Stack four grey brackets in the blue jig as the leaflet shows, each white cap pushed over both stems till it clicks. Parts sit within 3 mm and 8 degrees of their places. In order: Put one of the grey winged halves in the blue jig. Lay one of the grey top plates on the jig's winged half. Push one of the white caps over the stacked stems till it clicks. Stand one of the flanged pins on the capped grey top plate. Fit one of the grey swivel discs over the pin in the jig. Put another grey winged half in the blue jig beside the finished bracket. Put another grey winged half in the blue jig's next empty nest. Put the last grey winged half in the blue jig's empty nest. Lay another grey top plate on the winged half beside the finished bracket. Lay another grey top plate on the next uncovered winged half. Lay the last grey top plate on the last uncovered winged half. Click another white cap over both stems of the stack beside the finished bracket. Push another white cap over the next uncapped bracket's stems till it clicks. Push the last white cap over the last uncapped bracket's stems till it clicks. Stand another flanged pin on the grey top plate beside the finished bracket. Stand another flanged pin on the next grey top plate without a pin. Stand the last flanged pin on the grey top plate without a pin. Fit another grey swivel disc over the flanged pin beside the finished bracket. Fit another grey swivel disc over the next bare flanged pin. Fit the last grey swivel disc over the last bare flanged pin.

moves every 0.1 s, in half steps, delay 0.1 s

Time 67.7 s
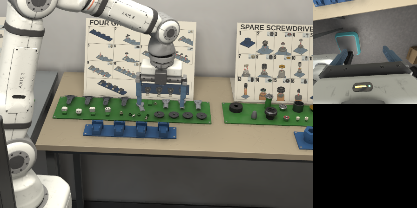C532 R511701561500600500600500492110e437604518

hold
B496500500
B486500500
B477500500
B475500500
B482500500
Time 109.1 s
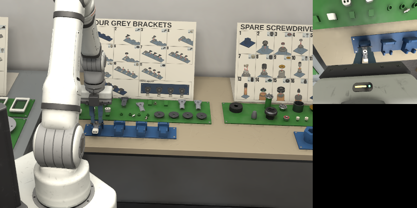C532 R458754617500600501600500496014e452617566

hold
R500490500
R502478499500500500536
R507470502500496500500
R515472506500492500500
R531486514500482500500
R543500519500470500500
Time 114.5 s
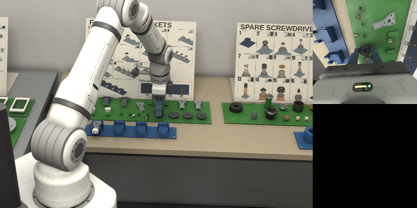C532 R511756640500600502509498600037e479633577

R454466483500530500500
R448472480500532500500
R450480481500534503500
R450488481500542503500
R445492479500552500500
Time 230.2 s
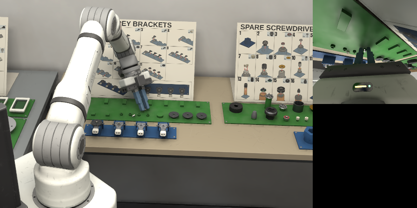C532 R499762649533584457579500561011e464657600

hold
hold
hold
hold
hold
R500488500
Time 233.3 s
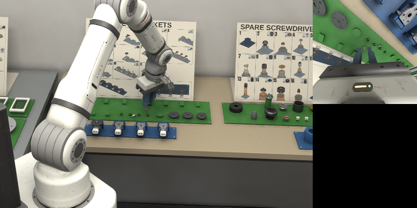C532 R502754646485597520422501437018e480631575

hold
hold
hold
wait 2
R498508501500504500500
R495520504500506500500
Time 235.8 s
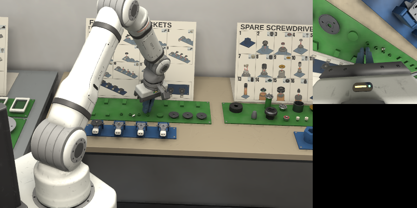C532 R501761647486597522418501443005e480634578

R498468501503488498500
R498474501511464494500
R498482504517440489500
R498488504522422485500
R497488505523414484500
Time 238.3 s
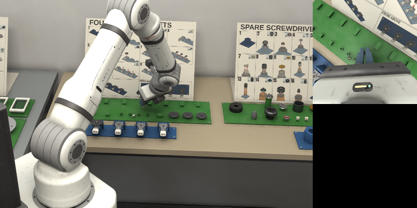C532 R497758652463579549579499561005e488637576

hold
hold
hold
R499500498500500500510
hold
hold
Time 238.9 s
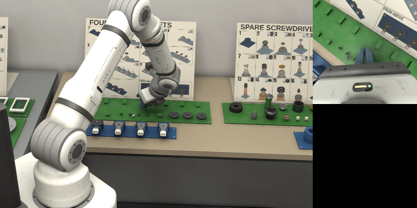C532 R497760652463579549579499561014e488638577

hold
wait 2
R500490500
R500480500500500500503
R501472502497502500500
R500472503494506499500
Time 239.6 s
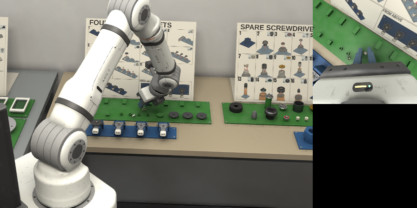C532 R497757652463579549579499561018e487636575

R501484502481522495500
R504494499465540492500
R504500499459546489500
R504500499460546488500
R504500499463544489500
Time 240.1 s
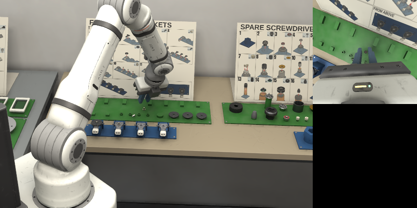C532 R498754652480591536593506536018e479631576

R503498498461546490500
R505498496459548489500
R505500496463544489500
R503500498473532491500
R503498498482520494500
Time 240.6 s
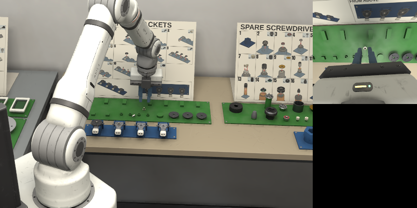C532 R499754652498600507600502495018e473635582

R500498497490512497500
R499500498494506499500
hold
R500500500
hold
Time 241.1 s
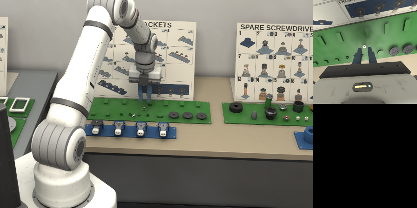C532 R499754651500600500599500487018e473636583

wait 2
R498508501500494500500
R497518502500488500500
R497528502500488500500
R497530502502490499500
R498524501
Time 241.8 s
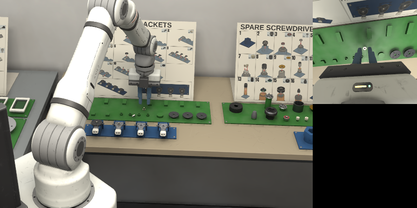C532 R499759652500600501600500495018e473639585

R500516500
R500508500
hold
hold
R500500500500500500482
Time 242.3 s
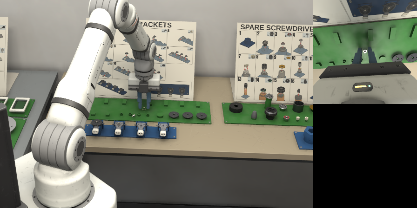C532 R498761652501600501600499496018e474640586

hold
hold
hold
hold
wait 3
R500488500
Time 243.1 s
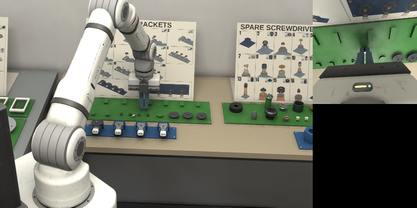C532 R498761652501600501600499496005e474640586

R500474497
R498460484
R497454467
R498454448
R498462436
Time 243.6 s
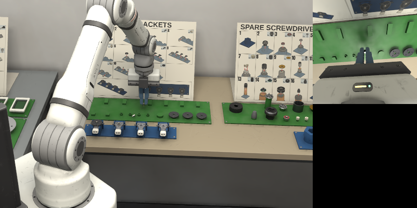C532 R498753647501600501600499496005e472631579

R498476443
R498488458498500501500
R497498464
R496500460
R497500441
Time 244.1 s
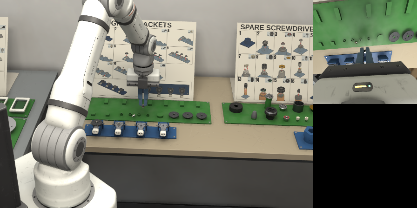C532 R497748634500600501600500496005e471624571

R496502427
R497504428
R497506441
R497504461
R498502478
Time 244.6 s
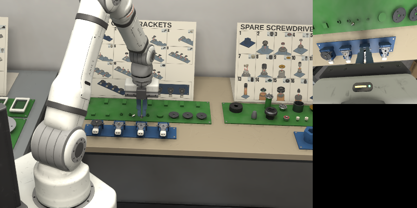C532 R497749618500600501600500496005e470619563

R500500490
hold
R499500498
hold
R500500500
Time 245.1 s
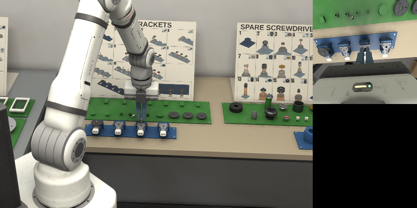C532 R496749616500600501600500496005e470618562

hold
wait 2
R502506499
R502514499
R500518500
R500516500
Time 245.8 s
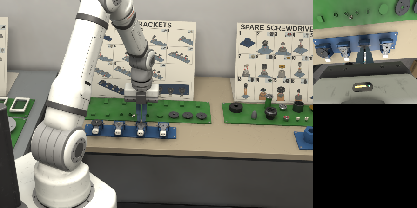C532 R497752616500600501600500496005e471619564

R499514498
R500512500
R500508500
R500502500
hold
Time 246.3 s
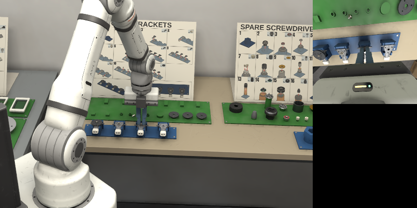C532 R497754616500600501600500496005e472620565

hold
R500500500500500500510
R500500500500500500509
hold
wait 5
R500490500
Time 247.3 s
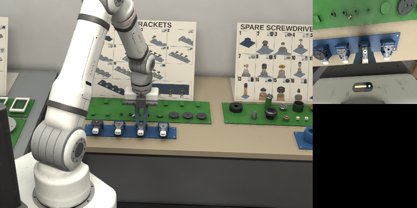C532 R497754616500600501600500496014e472621565

R500478500500500500509
R496472508
R493474521
R487488541500498500500
R481502553500496500500
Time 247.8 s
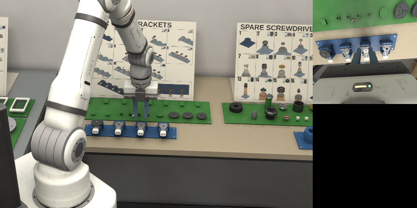C532 R495749620500600501600500496023e470619565

R481508550
R485504540500498500500
R489502531500498500500
R489506531
R489514534500498500500
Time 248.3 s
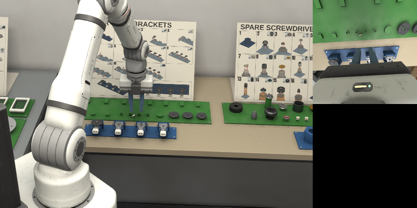C532 R491751631500600500600500498023e468624571

R489518534500496500500
R491514527
R494508518
R496504508
R500502503
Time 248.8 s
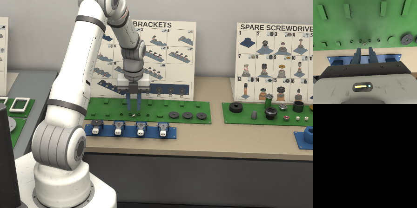C532 R489754637500600500600500500023e468627576

hold
R500500500
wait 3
R500510500500502500500
R498520501500506500500
R498532501500506500500
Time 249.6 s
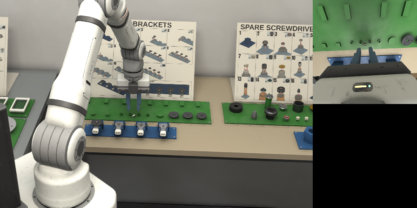C532 R489756638500600500600500499023e468629577

R497534500502504499500
R499530498
R500518500500502500500
R500508500
hold
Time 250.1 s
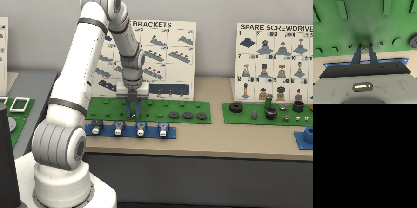C532 R489762638501600500600499496023e469632581

hold
R500500500500500500486
hold
hold
hold
hold
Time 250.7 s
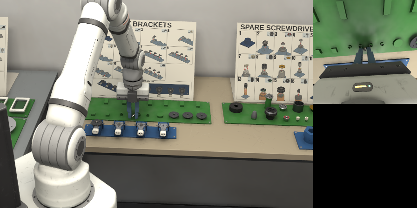C532 R489763638501600500600499496011e469632581

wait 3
R500492500
R500484503
R500480513
R501482527
R501490540
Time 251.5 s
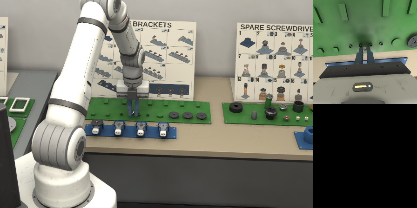C532 R489760640501600500600499496010e469631580

R502500544
R500512533
R501518517
R501518507
R500512503
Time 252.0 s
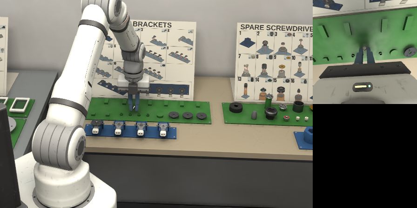C532 R489761648501600500600499496010e469636585

R500506500
hold
hold
hold
R500500500500500500512
hold
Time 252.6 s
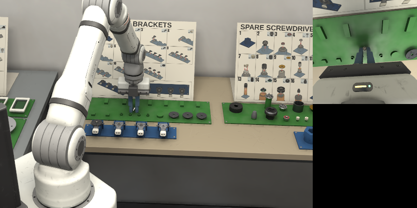C532 R489763648501600500600499496010e469637585

hold
hold
hold
hold
R500488500
R500476500
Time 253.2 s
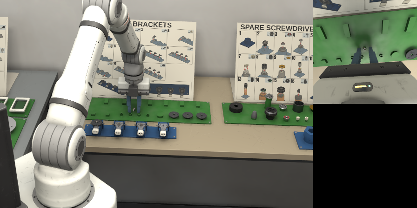C532 R489763648501600500600500496022e469637585

R499466498502506499500
R497462500503516498500
R497464500503534495500
R497472500505554493500
R497484502511570491500
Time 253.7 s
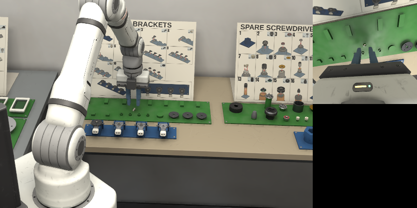C532 R489754648504600502597497478022e466631580

R497494502513578490500
R496500501515582490500
R496504501517580492500
R497506500513562494500
R497506500509540495500
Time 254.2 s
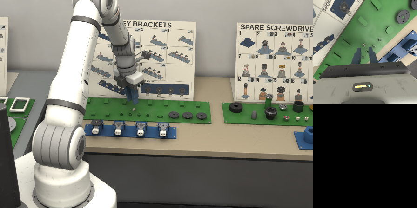C532 R488753648515598508559498420022e463629579

R498504501506522498500
R498502501504512499500
R500500500
hold
hold
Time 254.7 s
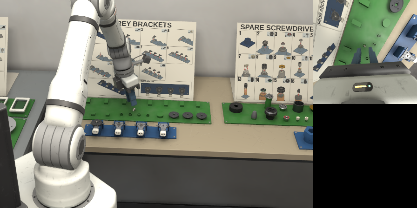C532 R488754648518598510546501411022e462629579

hold
hold
R500500500500482500500
R500500500500464500500
R502498499500456500500
R502498499500454500500
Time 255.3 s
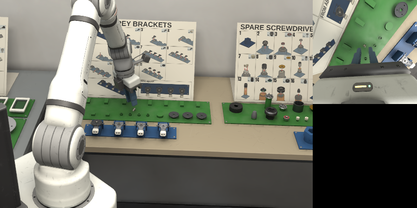C532 R488754648516598514564500423022e463628578

R502500499500464500500
R500500500500480500500
R500500500500492500500
hold
hold
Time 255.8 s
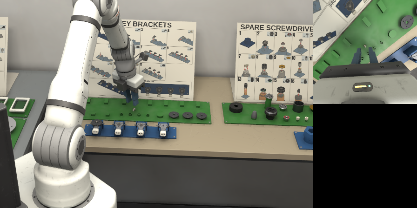C532 R488754648513598516577500436022e464628578

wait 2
R501510502
R502522503
R504532505
R505534506
R504528505
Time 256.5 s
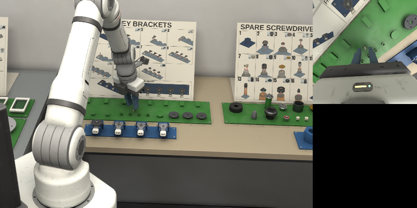C532 R489760649513598516577500436022e465631581

R502518503
hold
R500502500
R500500500500500500487
hold
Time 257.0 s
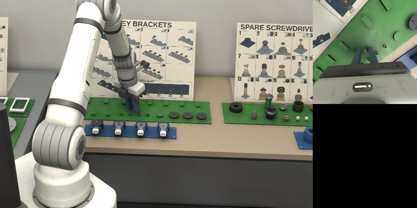C532 R489762650513598516577500436022e465633583

hold
hold
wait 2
R500490500500500500497
R500480500497498500500
R500480500490486500500
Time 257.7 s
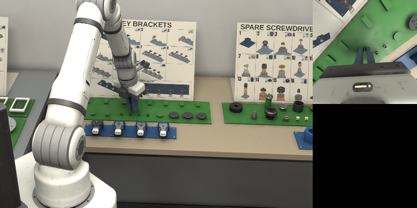C532 R489761650513598516577500436011e465632582

R498488501480470500500
R497496500467450500500
R498496497457432501500
R499498496450424501500
R500498497449424500500
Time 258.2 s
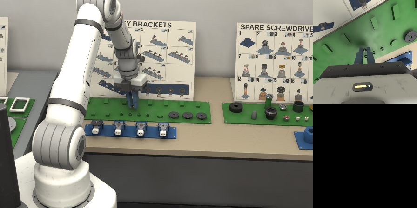C532 R489759649511599494596488475011e465638588

R502498499449422500500
R503498498449422500500
R504498499452426500500
R504500499456434499500
R503506500470456498500
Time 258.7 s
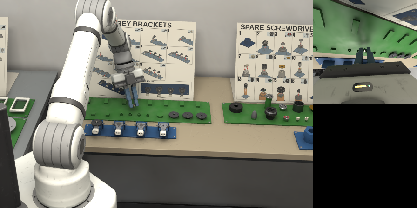C532 R489758649527589462588494548011e460652598

R502516503484478500500
R501518504
R500514500
hold
R500500500
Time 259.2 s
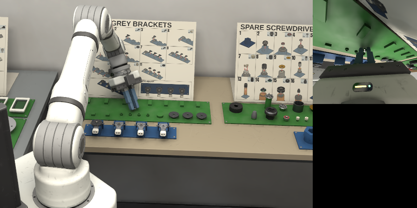C532 R490762649533584457579500561011e459656601

hold
R500500500
hold
hold
R500500500500498500510
hold
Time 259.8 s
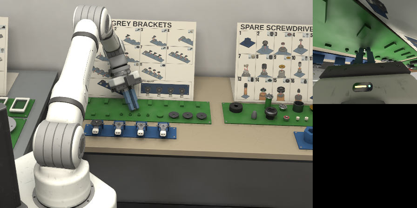C532 R490762649533584457579500561011e459656601

R500500500500500500500
hold
hold
hold
R500488500
R500478500500500500497
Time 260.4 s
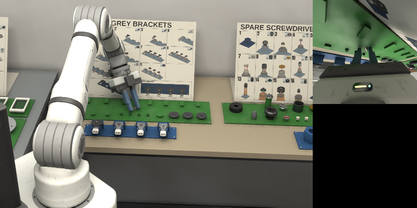C532 R490760649533584457579500561021e459656600

R500470497502502499500
R500470497503508498500
R500476497515530493500
R500484497529554488500
R502488496537570486500
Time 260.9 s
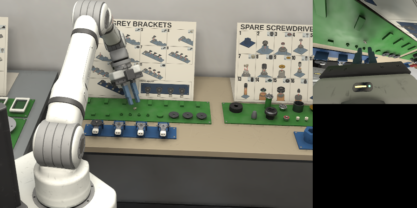C532 R490755649529587460590489542018e460650597

R503488498543578484500
R505490496542584485500
R502492496540586486500
R502496496535588490500
R502498496533590494500
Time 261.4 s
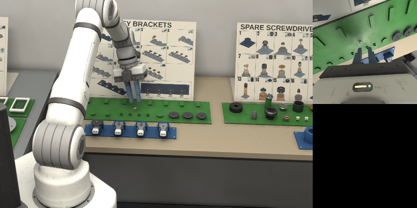C532 R491753648515596478586476454018e464640589

R503498498532590498500
R503500498531590501500
R502500496527590505500
R501500494523590507500
R500500497521592511500
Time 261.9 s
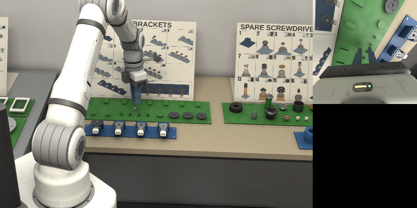C532 R491753647503600495529494405018e468633582

R502500496521592514500
R502502496516592518500
R502504496512590521500
R503504498510588525500
R502504496509580524500
